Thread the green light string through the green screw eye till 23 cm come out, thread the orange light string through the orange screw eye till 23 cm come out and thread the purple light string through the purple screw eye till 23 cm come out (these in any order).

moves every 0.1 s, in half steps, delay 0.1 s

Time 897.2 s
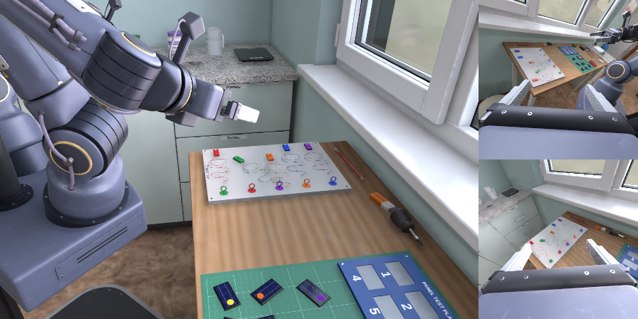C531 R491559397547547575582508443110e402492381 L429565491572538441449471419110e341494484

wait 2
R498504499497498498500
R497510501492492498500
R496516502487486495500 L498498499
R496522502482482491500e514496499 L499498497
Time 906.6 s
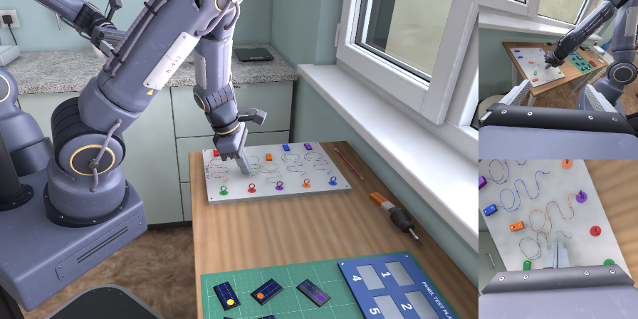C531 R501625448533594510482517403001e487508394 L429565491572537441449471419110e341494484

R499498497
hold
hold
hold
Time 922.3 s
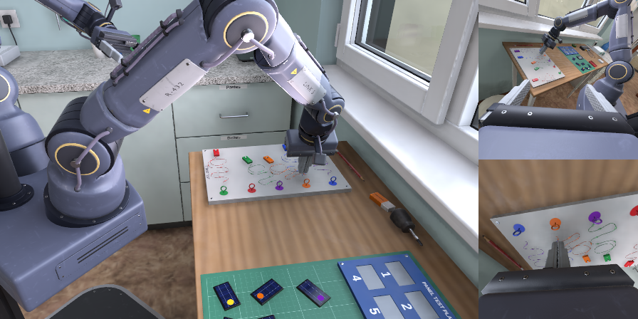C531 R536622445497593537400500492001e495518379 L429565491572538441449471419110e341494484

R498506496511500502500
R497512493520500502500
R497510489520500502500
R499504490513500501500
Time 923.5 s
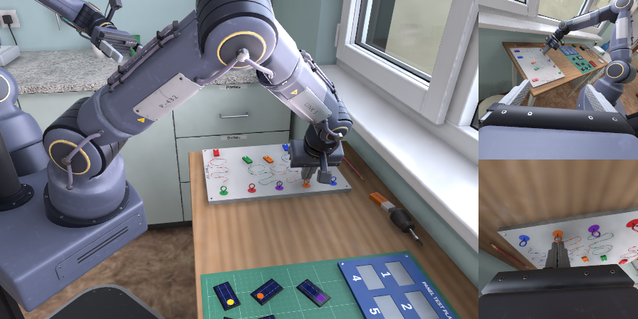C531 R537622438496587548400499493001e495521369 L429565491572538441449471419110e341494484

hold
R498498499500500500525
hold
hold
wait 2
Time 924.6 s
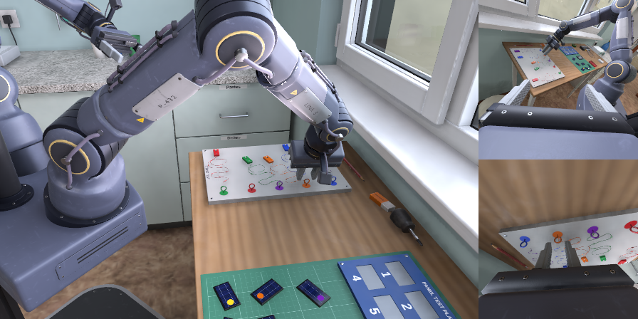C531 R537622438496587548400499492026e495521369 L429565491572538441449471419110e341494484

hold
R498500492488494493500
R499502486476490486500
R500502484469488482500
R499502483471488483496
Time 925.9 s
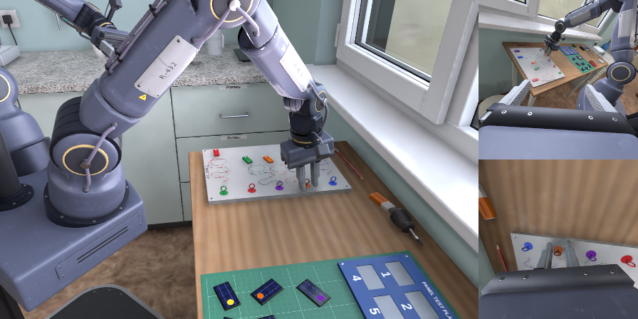C531 R538625430514599507406515471022e490511387 L429565491572538441449471419110e341494484

hold
hold
hold
hold
hold
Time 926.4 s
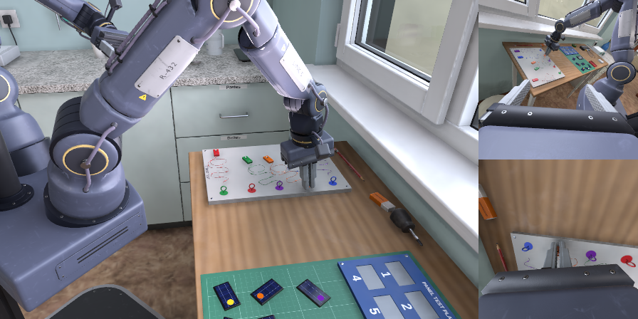C531 R538625430514599507406515471001e490511387 L429565491572538441449471419110e341494484

hold
hold
R501494482
R504490463501502498500
R509490442500504496500
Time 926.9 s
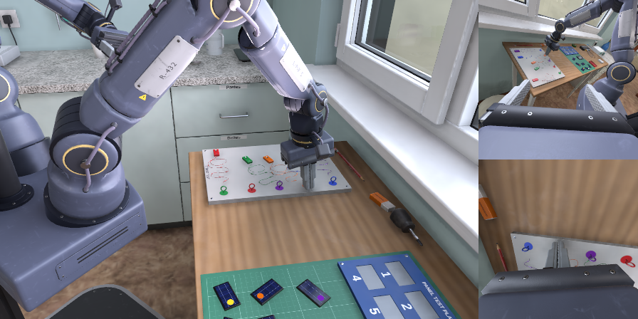C531 R538624428514599507405515471001e489510385 L429565491572538441449471419110e341494484

R511492430498504492500
R512496421494506490500
R512496417494508487500
R513496412494508487500
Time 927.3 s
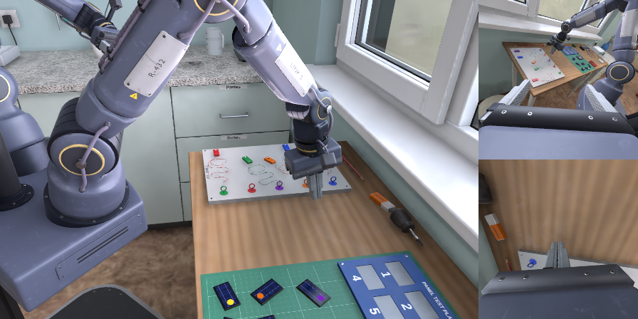C531 R541623414520598504406520474001e485507381 L429565491572538441449471419110e341494484

R512496414495508488500
R512496417495508488500
R511496418495508488500
R512496426494506490500
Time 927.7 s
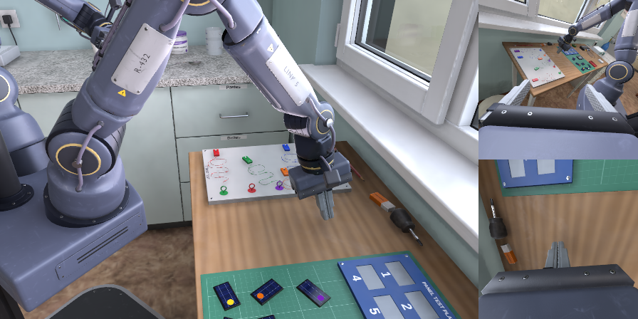C531 R543623398528596500406527478001e482506378 L429565491572538441449471419110e341494484

R509496431495504492500
R508498435497504493500
R507498437499504495500
R508498440499504495500
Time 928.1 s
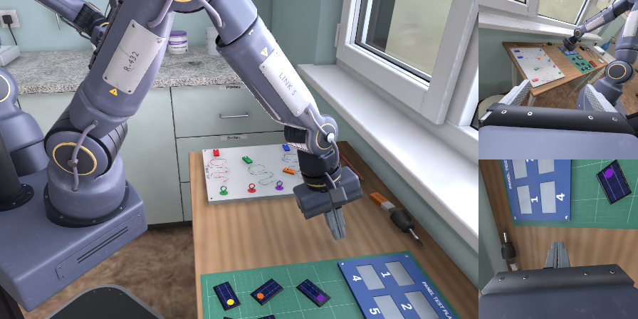C531 R546623382534594496407532481001e480505373 L429565491572538441449471419110e341494484

R507496446
R504496465499502497500
R502498485
hold
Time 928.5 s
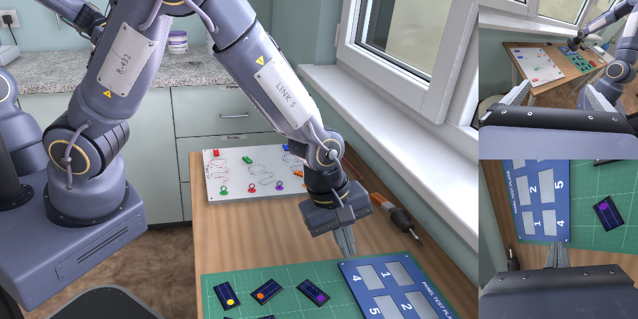C531 R547622373536593495408534483001e479505370 L429565491572538441449471419110e341494484

R498498499
R497498501500500500515
hold
R497498498
hold
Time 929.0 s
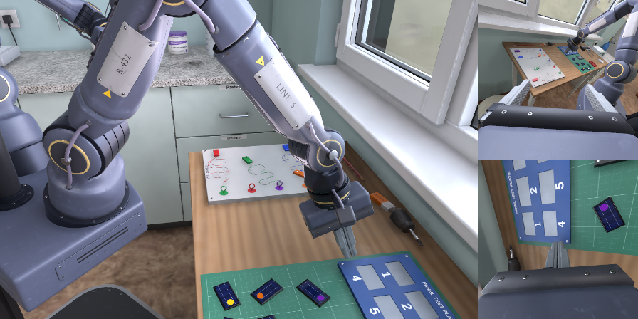C531 R547622373536593495408534483001e479505370 L429565491572538441449471419110e341494484

hold
hold
hold
hold
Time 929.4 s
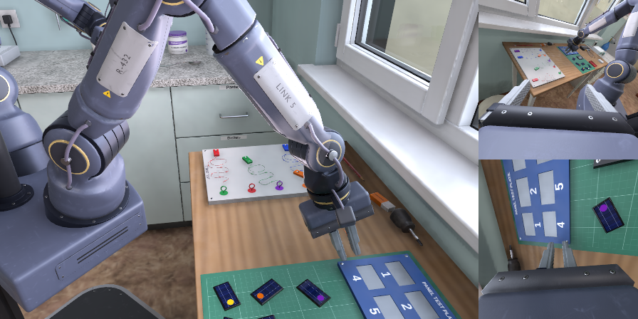C531 R547622372536593495408534483016e479505370 L429565491572538441449471419110e341494484

R494468515500498500500
R486440531
R478440557503498499500
R470462578506498501500
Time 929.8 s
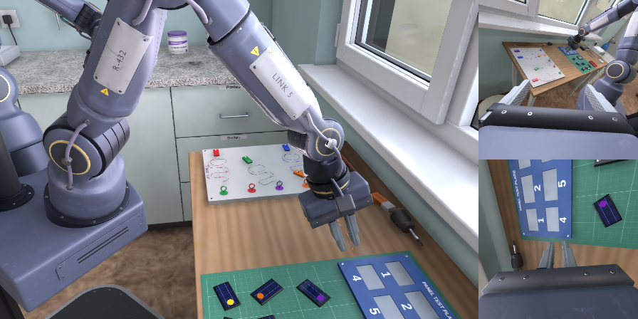C531 R546615377536593495408535482016e473500372 L429565491572538441449471419110e341494484

R466480592508496502500
R462486599510496503500
R461492600510496503500
R460496602511496504500
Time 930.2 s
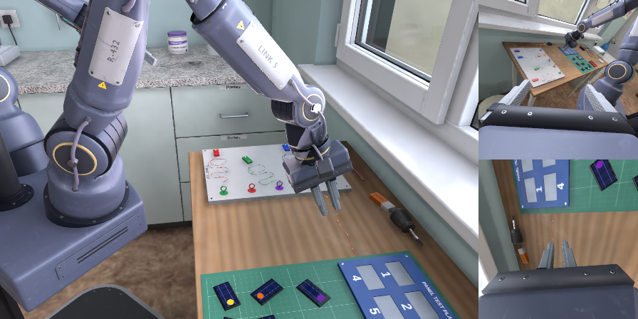C531 R539611396534594502408534482016e470498375 L429565491572538441449471419110e341494484

R462504591513496513500
R464506581519494523500
R465510579522494529500
R466512577522494529500
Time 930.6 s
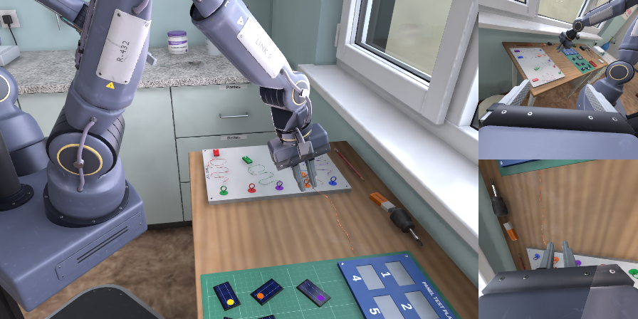C531 R532612413526596511406528482016e472499376 L429565491572538441449471419110e341494484

R465514579523494528500e543530491
R466512577523494528500e546534490
R464512576522494529500e547538495
R466512573521494527500e547538500
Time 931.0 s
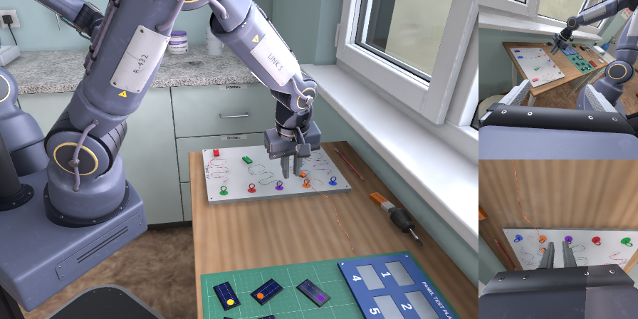C531 R525615431503596529402509481016e482506375 L429565491572538441449471419110e341494484

R479508548515496518500e531526500
hold
hold
hold
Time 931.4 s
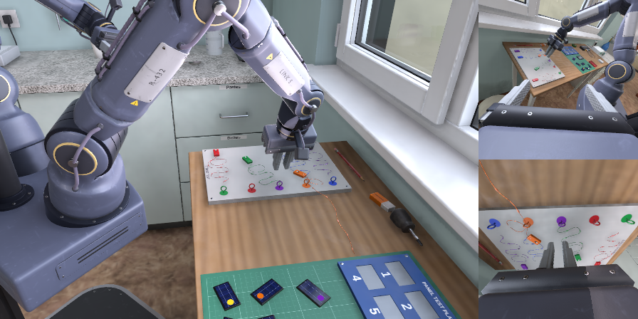C531 R521616440492593536402500479016e486510375 L429565491572538441449471419110e341494484

R498512496503498499497
R498526496504496500500
R498534496504496500500
R499530497504496500500
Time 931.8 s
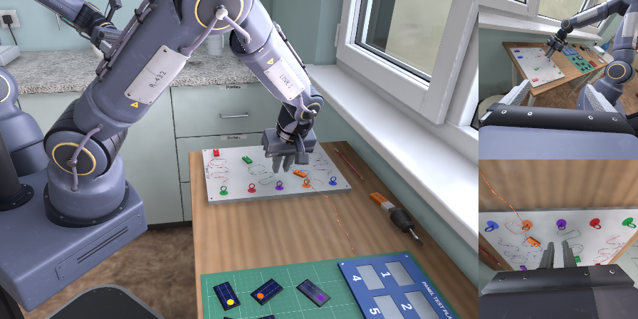C531 R521620439491592538403500477014e489513374 L429565491572538441449471419110e341494484

R498522496
R498516499
R497510498
R498506499
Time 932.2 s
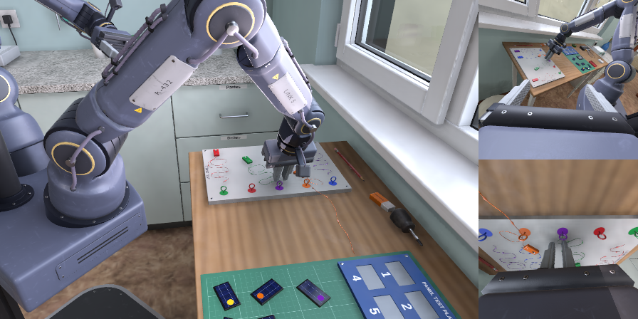C531 R521625439490591540403500476013e491515374 L429565491572538441449471419110e341494484

R498502499
R498502499
hold
hold
R498500499500500500488
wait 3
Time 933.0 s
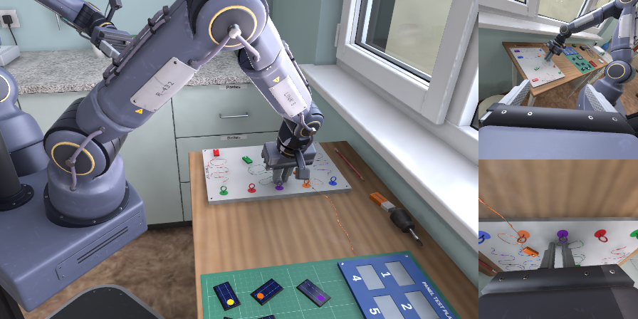C531 R521625439490591540403500476013e492516374 L429565491572538441449471419110e341494484

hold
hold
hold
hold
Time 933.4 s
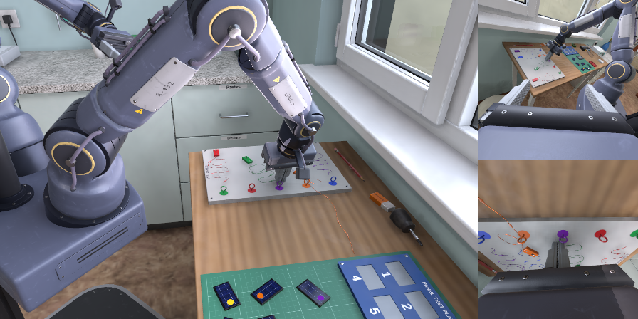C531 R521625439490591540403500476001e492516374 L429565491572538441449471419110e341494484

R497498505
R494492518
R490478520500504500500
R489458507498508499500
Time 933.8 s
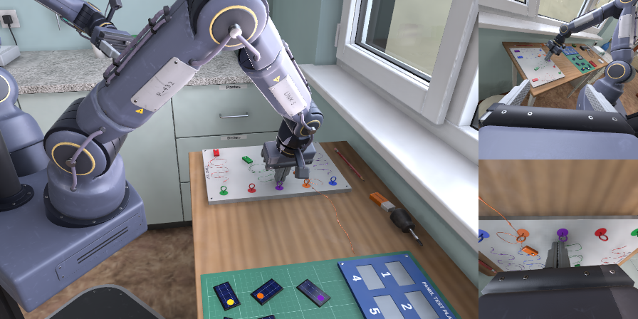C531 R521625440490591540403500476001e492516375 L429565491572538441449471419110e341494484

R474456489498512499500
R455470478497516501500
R438486470497516501500
R430494465497516501500
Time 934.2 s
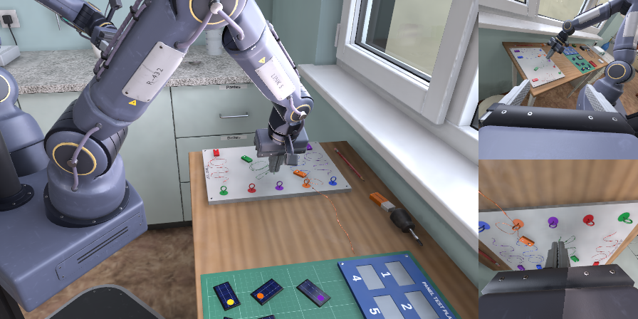C531 R514618439494592539401500485001e482506374 L429565491572538441449471419110e341494484

R426496463498516499500
R426498460497516501500
R426496463497516501500
R426498463497516501500
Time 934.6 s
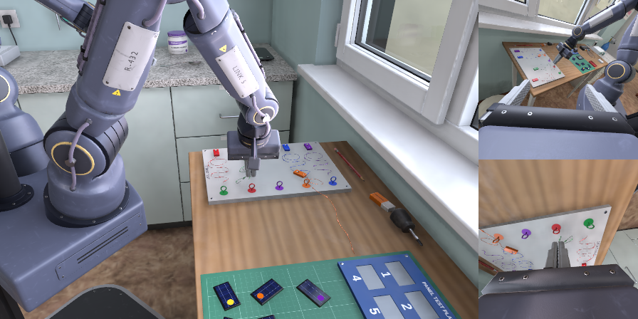C531 R499617431499593537400500497001e470499373 L429565491572538441449471419110e341494484

R431498471497514501500
R441500481497512501500
R463502504498508499500
R484508530
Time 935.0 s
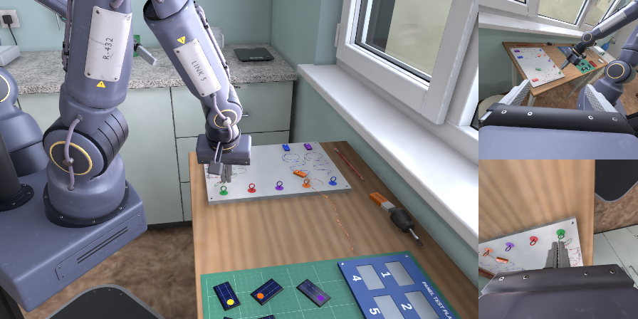C531 R486617427502593536400500507001e462495373 L429565491572537441449471419110e341494484

R498514546
R503520546
R500516531
R501508514
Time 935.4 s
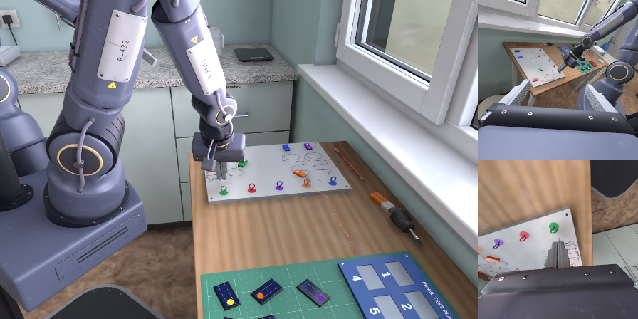C531 R486620434503593536400500508001e469498377 L429565491572538441449471419110e341494484

hold
hold
hold
hold
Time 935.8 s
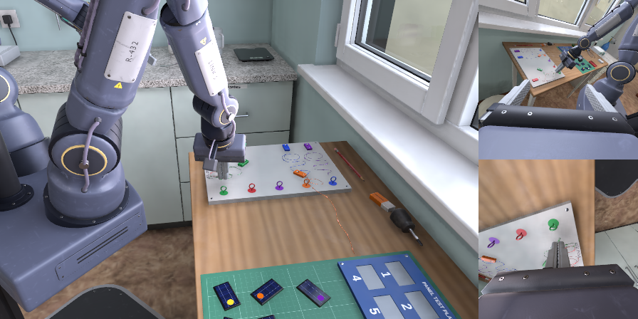C531 R486621436503593536400500508001e471498379 L429565491572538441449471419110e341494484

hold
R498506496507488500500
R498512496514476499500
R499514495517472499500
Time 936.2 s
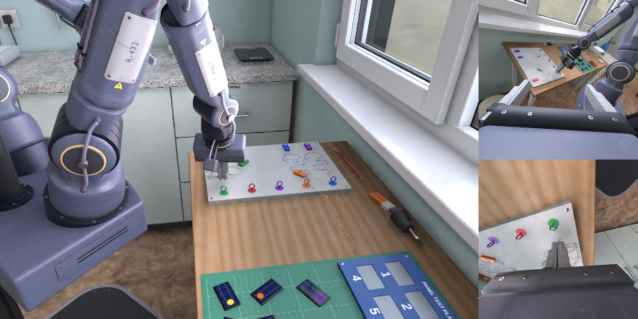C531 R486622436501592539400500502001e475501375 L429565491572537441449471419110e341494484

R499510495515474498500
R501506491510484499500
R503502490
R504496489
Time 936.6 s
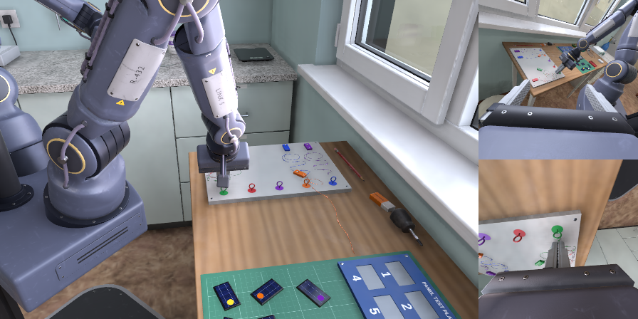C531 R487624435495588546401501487001e479507366 L429565491572538441449471419110e341494484

R504494486
R499494483
R497496482
R495498488
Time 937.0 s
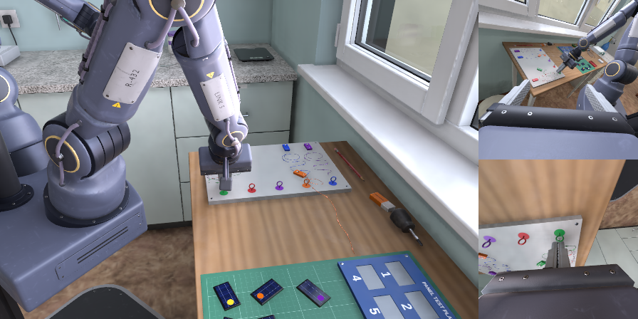C531 R487623432495588546401501487001e476506363 L429565491572538441449471419110e341494484

hold
hold
hold
R498498499500500500525
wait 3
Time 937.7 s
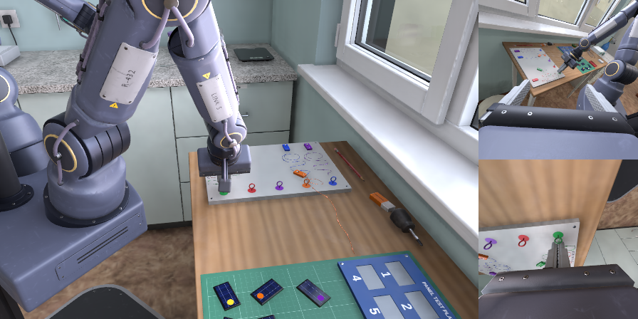C531 R487623431495589546401501487001e476506363 L429565491572538441449471419110e341494484

hold
hold
hold
hold
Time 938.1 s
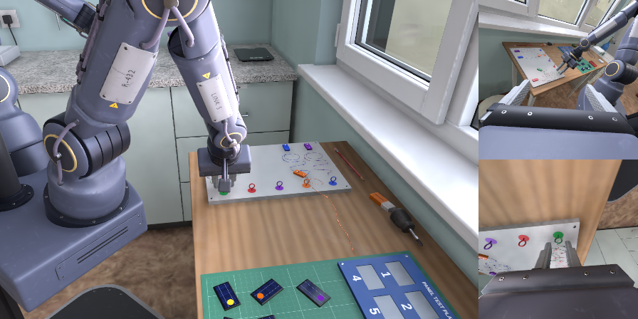C531 R487623431495589546401501487026e476506363 L429565491572538441449471419110e341494484

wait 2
R497502489487500495500
R496502479476500490496
R497500477470500487500e472460567
R498500476469502489500e476472556
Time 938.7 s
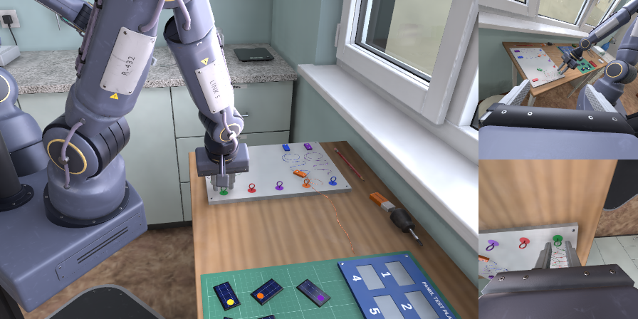C531 R486624428500594534401505487026e473500372 L429565491572538441449471419110e341494484

R498502476469502489500e482480550
R498504473468502488500
R501504479474502489500
hold
